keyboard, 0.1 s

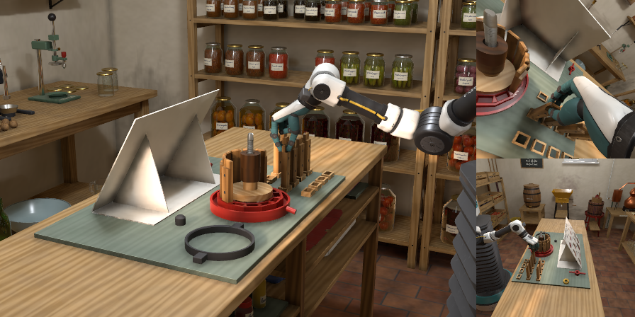R 131 497 1754, 0 100 0, -90 0 44, 5, tips 15 36 124, 24 56 125, 7 56 125, -10 40 59, -21 40 54. Base. Camera 639, 0 29 96, 100 0 0

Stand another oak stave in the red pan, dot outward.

> r10 s6 e1 x5 little 0 1 -1
